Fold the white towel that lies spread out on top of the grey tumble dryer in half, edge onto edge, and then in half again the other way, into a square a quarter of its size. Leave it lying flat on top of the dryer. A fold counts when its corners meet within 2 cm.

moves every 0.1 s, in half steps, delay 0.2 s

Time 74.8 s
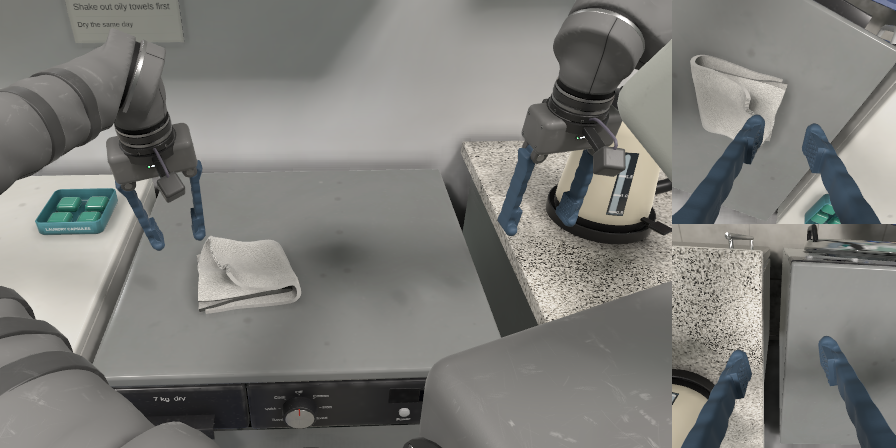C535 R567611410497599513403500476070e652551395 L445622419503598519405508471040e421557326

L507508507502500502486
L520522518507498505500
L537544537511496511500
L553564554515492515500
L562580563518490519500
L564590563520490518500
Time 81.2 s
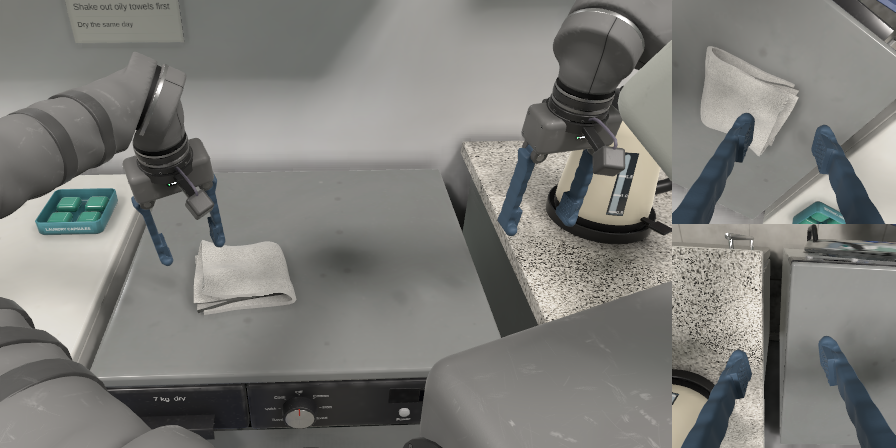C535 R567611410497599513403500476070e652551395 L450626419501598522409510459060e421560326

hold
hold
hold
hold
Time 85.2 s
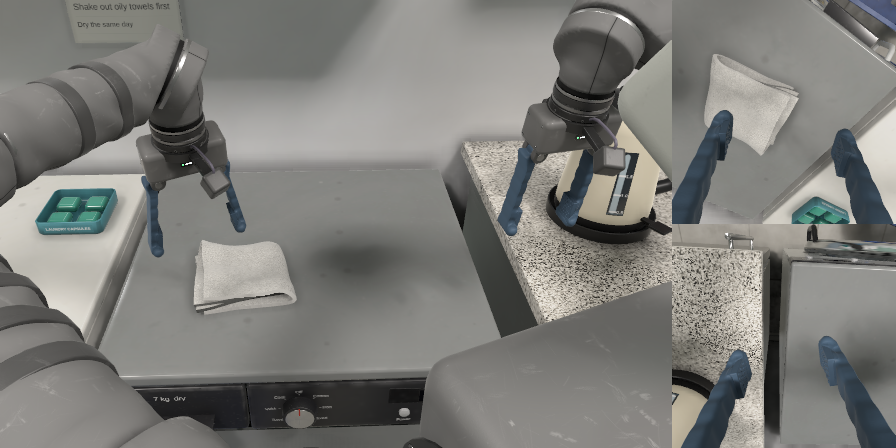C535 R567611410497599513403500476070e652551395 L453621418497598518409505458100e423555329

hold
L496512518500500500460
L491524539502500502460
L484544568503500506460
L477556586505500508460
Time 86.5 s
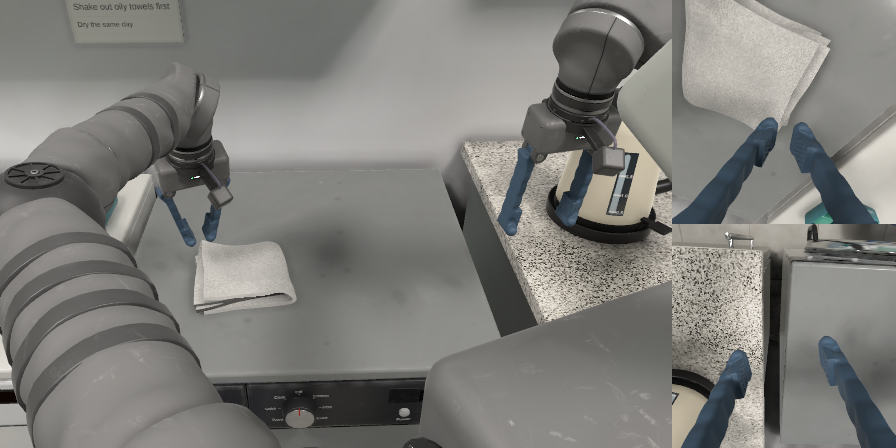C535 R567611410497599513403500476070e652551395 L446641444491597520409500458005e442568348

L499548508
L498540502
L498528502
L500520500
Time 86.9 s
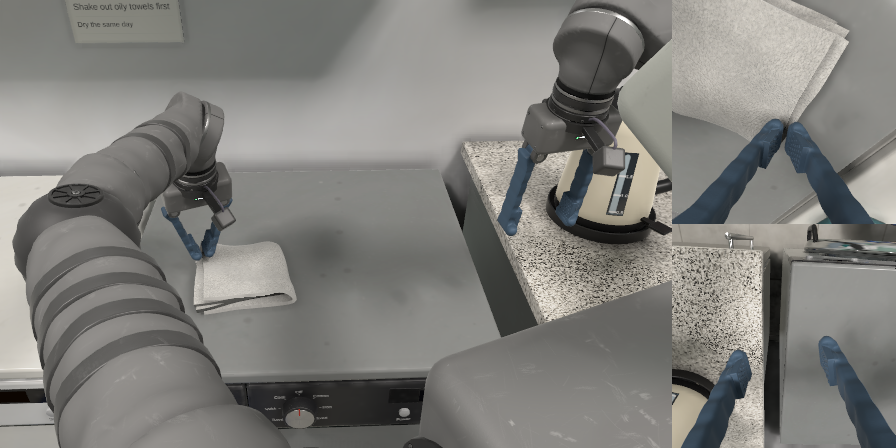C535 R567611410497599513403500476070e652551395 L445651447490597522409500458004e446575350

L500512500
hold
hold
hold
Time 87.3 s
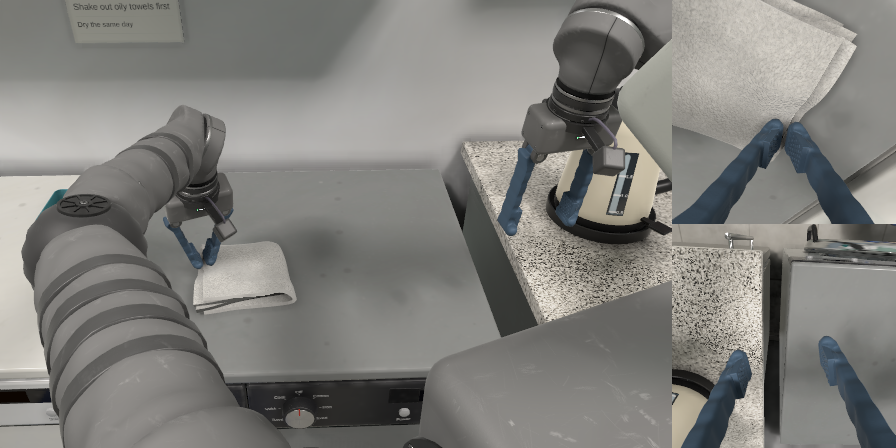C535 R567611410497599513403500476070e652551395 L445655447490597522409500458004e447577350

hold
L502486498500500500540
L502470496500500500540
L503446490500500500540
L504430482500500500540
L509418465498500498540
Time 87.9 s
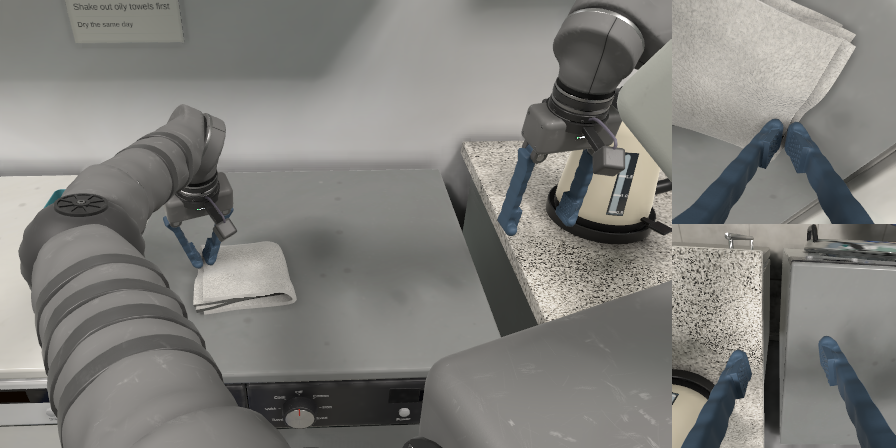C535 R567611410497599513403500476070e652551395 L445654446490597522409500458006e446576350

L512412451498500496540e446448461
L516416434495500494538
L521420422495500492500
L522426412495500492500
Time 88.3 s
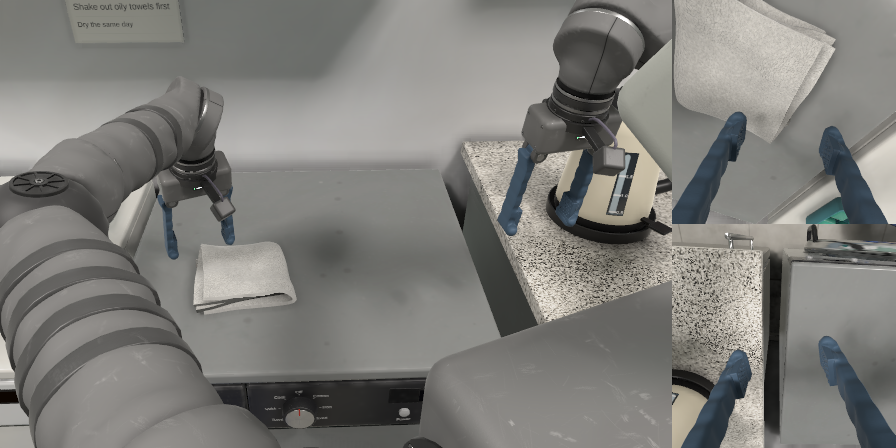C535 R567611410497599513403500476070e652551395 L446642442490597522409500458087e440568346

L524430408495500490500
L521438416495500492500
L518450428495500492500
L515462444495500494500
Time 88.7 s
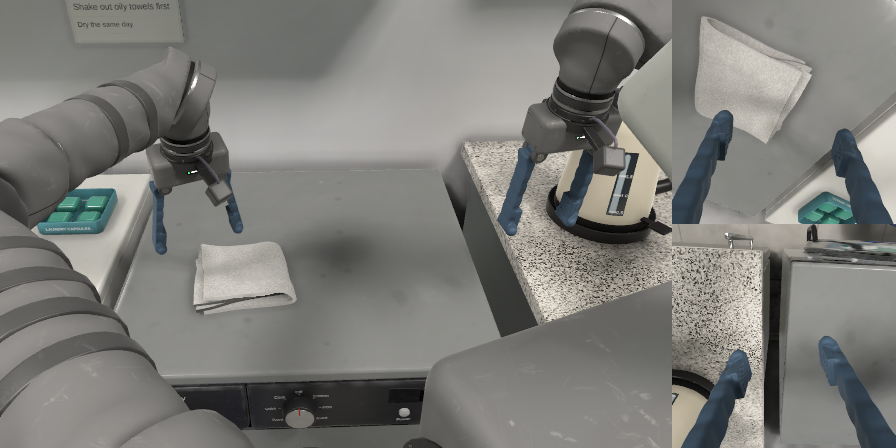C535 R567611410496599513403500476070e652551395 L450629429493598521409503458100e429560336

L510472459
L508484475496500496500
L503490488
hold
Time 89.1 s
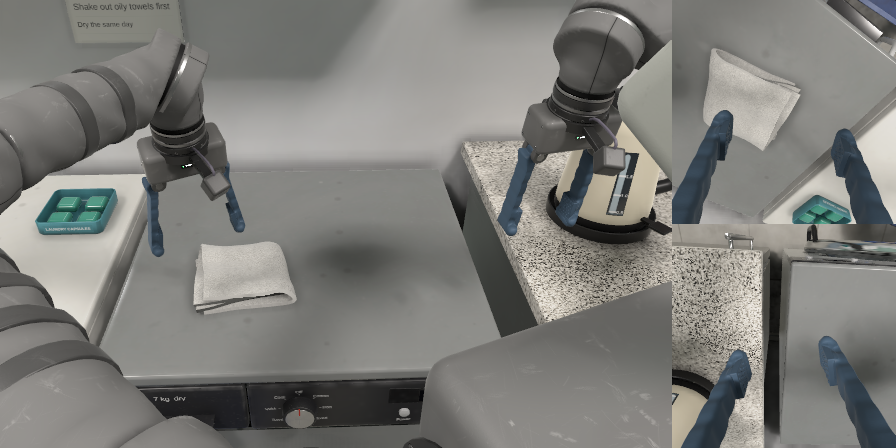C535 R567611410497599513403500476070e652551395 L452622419496598519409505458100e424556329

hold
hold
hold
hold
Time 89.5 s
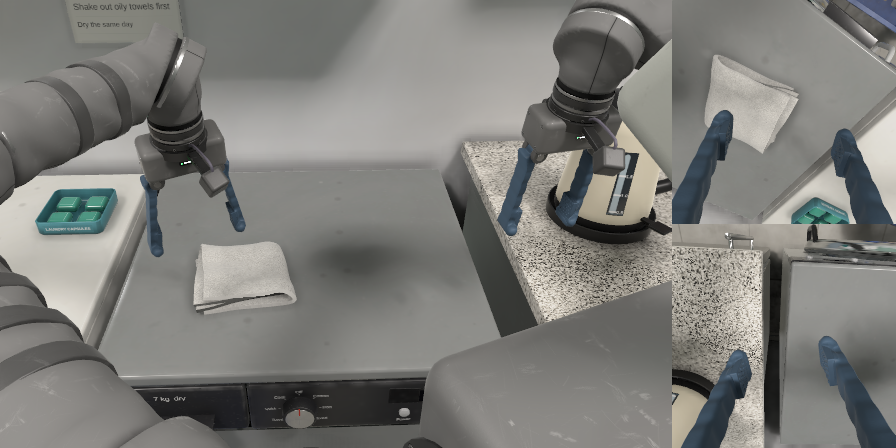C535 R567611410497599513403500476070e652551395 L453621418497598518409505458100e423555329

hold
hold
hold
hold
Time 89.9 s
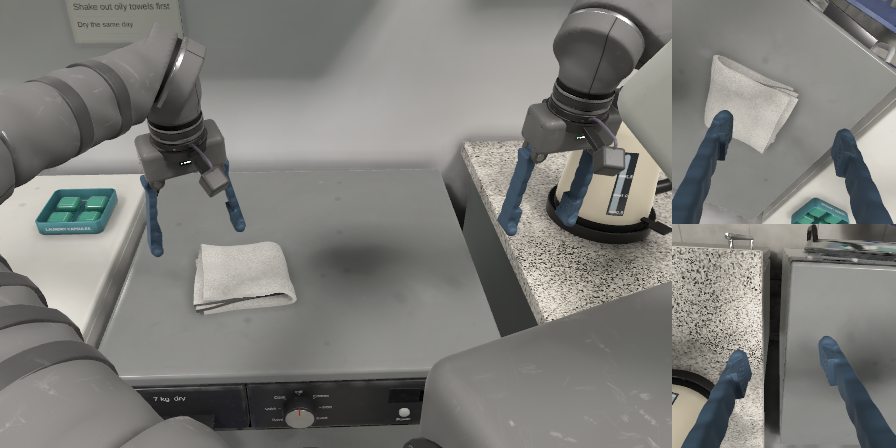C535 R567611410497599513403500476070e652551395 L453621418497598518409505458100e423555329

hold
hold
hold
hold
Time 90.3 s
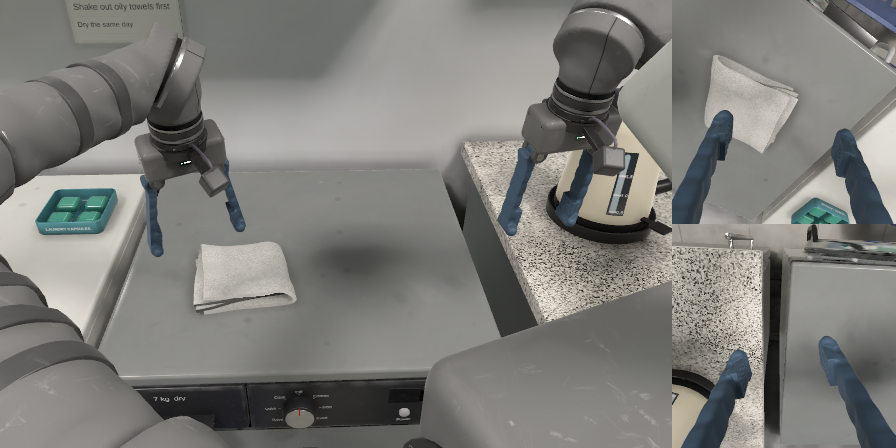C535 R567611410497599513403500476070e652551395 L453621418497598518409505458100e423555329

done
